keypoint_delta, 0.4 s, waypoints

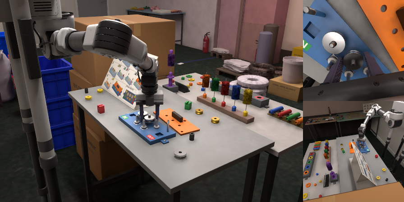R -9 513 1057, 0 100 0, 100 0 5, 51. Base. Camera 550, 0 38 93, 100 0 0

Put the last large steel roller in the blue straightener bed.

R507464484501500500501500502 B501501500
